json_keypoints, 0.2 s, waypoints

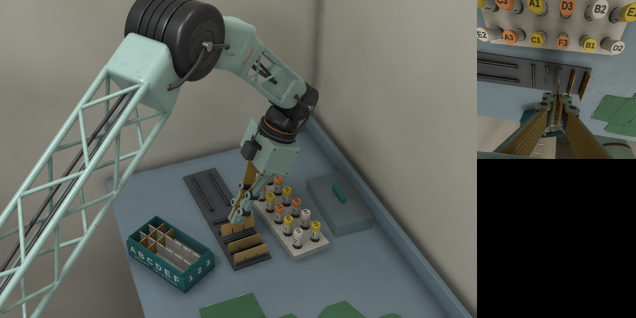R 535 -623 91, -2 42 -91, -100 -5 0, 1. Base. Camera -511 -269 1165, 73 -25 -63, -35 -94 -3
{"arm": {"points": [537.3, -673.5, 199.9, 545.2, -622.6, 91.0, 524.7, -623.7, 91.0]}, "base": [0.0, 0.0, 0.000]}

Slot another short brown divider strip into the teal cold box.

{"arm": {"points": [540.8, -655.3, 241.2, 545.2, -603.7, 132.5, 525.3, -605.8, 132.6]}, "base": [0.1, 0.0, 0.000]}
